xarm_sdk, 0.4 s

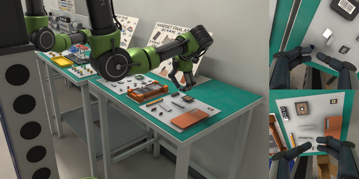R 459 -203 97, 0 0 -100, 0 -100 0, 10, tips 0 -14 129, 12 13 131, -12 13 131. L 380 275 21, 1 -1 -100, 39 -92 1, 10, tips 0 14 129, 12 -13 131, -12 -13 130. Base. Camera -229 -817 527, 54 73 -43, 80 -60 -2
right.set_servo_cartesian([459.1, -203.3, 96.9, 180.0, -0.2, 0.1])
right.set_gripper_position(69)
right.move_thumb(0.0, -14.2, 129.1)
right.move_index(11.5, 13.1, 130.8)
right.move_middle(-11.5, 13.1, 130.8)
left.set_servo_cartesian([380.0, 275.0, 20.9, 179.3, -0.2, 22.9])
left.set_gripper_position(66)
left.move_thumb(0.0, 13.7, 129.3)
left.move_index(11.5, -13.4, 130.7)
left.move_middle(-11.5, -12.8, 130.1)
base.move(0.0, 0.0, 0.0)

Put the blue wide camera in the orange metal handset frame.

right.set_servo_cartesian([459.1, -203.5, 96.8, 180.0, -0.2, 0.1])
right.move_thumb(0.0, -14.3, 129.1)
right.move_index(11.5, 12.6, 131.0)
right.move_middle(-11.5, 12.6, 131.0)
left.set_servo_cartesian([377.0, 284.4, 14.5, 179.8, -0.3, 23.4])
left.set_gripper_position(67)
left.move_thumb(0.0, 13.4, 129.7)
left.move_index(11.5, -13.9, 130.8)
left.move_middle(-11.5, -12.6, 130.1)
